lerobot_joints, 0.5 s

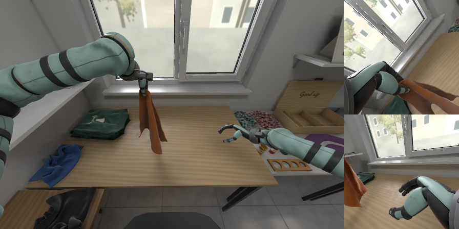R joints 23 78 -40 108 129 -25 17, 443 -250 1082, -4 80 -60, 100 6 1, 43, tips 13 12 104, 17 67 105, 3 67 105. L joints 89 57 -58 112 99 -103 98, 490 107 1298, 11 -2 -99, -99 12 -11, 0, tips 12 -29 106, 15 -40 105, 6 -39 106. Torso joints 392. Base. Head 0 40. Camera 85 -1 1532, 75 0 -66, 0 -100 0
{"right_j1.pos": 22.8, "right_j2.pos": 78.4, "right_j3.pos": -39.7, "right_j4.pos": 107.8, "right_j5.pos": 128.9, "right_j6.pos": -24.8, "right_j7.pos": 17.2, "right_grip.pos": 53, "right_thumb_x.pos": 12.7, "right_thumb_y.pos": 11.5, "right_thumb_z.pos": 103.8, "right_index_x.pos": 17.3, "right_index_y.pos": 67.2, "right_index_z.pos": 104.9, "right_middle_x.pos": 3.2, "right_middle_y.pos": 66.8, "right_middle_z.pos": 105.1, "left_j1.pos": 89.4, "left_j2.pos": 57.2, "left_j3.pos": -57.7, "left_j4.pos": 111.5, "left_j5.pos": 98.5, "left_j6.pos": -103.2, "left_j7.pos": 98.3, "left_grip.pos": 0, "left_thumb_x.pos": 12.1, "left_thumb_y.pos": -28.9, "left_thumb_z.pos": 106.1, "left_index_x.pos": 14.8, "left_index_y.pos": -40.5, "left_index_z.pos": 104.7, "left_middle_x.pos": 6.2, "left_middle_y.pos": -38.7, "left_middle_z.pos": 105.9, "t1.pos": 391.8, "forward.pos": 0.0, "left.pos": 0.0, "turn_left.pos": 0.0, "pan.pos": 0.1, "tilt.pos": 40.1}

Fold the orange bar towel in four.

{"right_j1.pos": 16.6, "right_j2.pos": 73.4, "right_j3.pos": -31.1, "right_j4.pos": 104.6, "right_j5.pos": 139.7, "right_j6.pos": -31.0, "right_j7.pos": 11.9, "right_grip.pos": 54, "right_thumb_x.pos": 12.7, "right_thumb_y.pos": 11.5, "right_thumb_z.pos": 103.8, "right_index_x.pos": 17.5, "right_index_y.pos": 67.6, "right_index_z.pos": 104.6, "right_middle_x.pos": 3.2, "right_middle_y.pos": 67.3, "right_middle_z.pos": 104.8, "left_j1.pos": 97.8, "left_j2.pos": 58.7, "left_j3.pos": -57.5, "left_j4.pos": 110.0, "left_j5.pos": 109.6, "left_j6.pos": -108.0, "left_j7.pos": 100.2, "left_grip.pos": 0, "left_thumb_x.pos": 14.3, "left_thumb_y.pos": -54.8, "left_thumb_z.pos": 96.0, "left_index_x.pos": 16.7, "left_index_y.pos": -28.6, "left_index_z.pos": 99.2, "left_middle_x.pos": 3.8, "left_middle_y.pos": -31.3, "left_middle_z.pos": 101.2, "t1.pos": 391.8, "forward.pos": 0.1, "left.pos": -0.1, "turn_left.pos": 0.0, "pan.pos": 0.1, "tilt.pos": 40.1}
